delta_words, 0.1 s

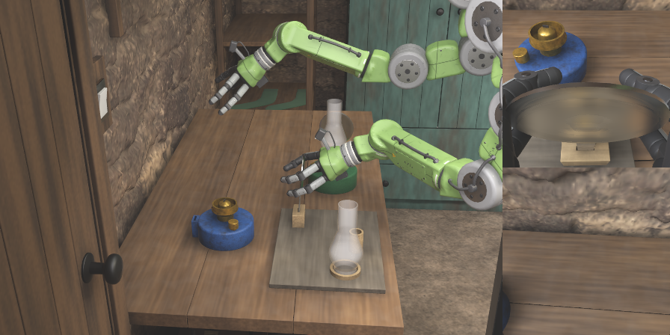R -106 549 1611, -78 63 3, 3 0 100, 126, tips 19 -90 136, 18 90 136, -18 90 136, -18 -90 136. L 76 694 1388, -88 46 13, 15 1 99, 48, tips 18 35 146, 18 -29 145, -18 -35 146, -18 37 146. Base. Camera 825, -1 43 90, 100 3 0

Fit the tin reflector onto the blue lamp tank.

R right 0t500500500i500500500m500501500r500500500 L right 1 up 17 tipaway 0 close 15t500496500i500506500m500511499r500488499 B500500500
